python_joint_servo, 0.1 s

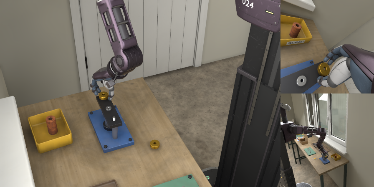R joints 81 48 -143 106 -137 73 -14, 366 -338 110, -1 0 -100, 19 -98 0, 38, tips 12 14 104, 21 64 105, 5 65 105, -8 34 55, -18 33 50. Torso joints 871. Base. Camera 929 442 939, -51 -55 -65, -73 68 0
arm.servo_j([1.421, 0.838, -2.501, 1.854, -2.399, 1.268, -0.250])
arm.gripper.move(0.038)
arm.move_thumb(0.012, 0.014, 0.104)
arm.move_index(0.021, 0.064, 0.105)
arm.move_middle(0.005, 0.065, 0.105)
arm.move_ring(-0.008, 0.034, 0.055)
arm.move_little(-0.018, 0.033, 0.050)
torso.move(0.871)
base.move(0.000, 0.000, 0.000)

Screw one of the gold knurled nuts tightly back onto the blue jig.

arm.servo_j([1.421, 0.839, -2.499, 1.852, -2.397, 1.268, -0.247])
arm.gripper.move(0.030)
arm.move_thumb(0.012, 0.020, 0.104)
arm.move_index(0.020, 0.059, 0.105)
arm.move_middle(0.005, 0.060, 0.105)
